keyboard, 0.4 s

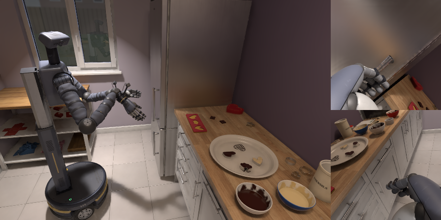R -148 612 1165, 70 64 31, 33 9 -94, 96, tips 15 -12 123, 21 106 124, 4 106 125, -13 107 122, -28 104 102. L -218 610 1470, 92 14 -37, -37 0 -93, 57, tips 15 -11 124, 21 -83 125, 4 -83 125, -12 -84 122, -28 -85 109. Base. Camera 764, 1 45 89, 100 -2 0

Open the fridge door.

R> w1 B 78 5 7.6
